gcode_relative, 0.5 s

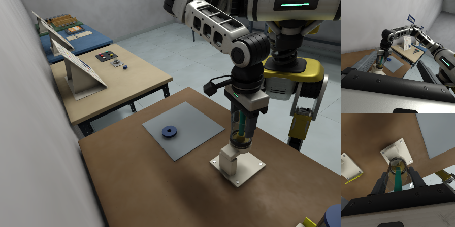R 482 -42 165, 0 0 -100, -66 -75 0, 57. L 380 196 385, 14 -99 -7, -98 -14 13, 110. Base. Camera 892 49 545, -62 -49 -61, -52 84 -15

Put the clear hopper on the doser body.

T1 G91 G1 X0.5 Y-0.4 Z-0.7 A-0.2 B0.0 C-52.9 S47.0
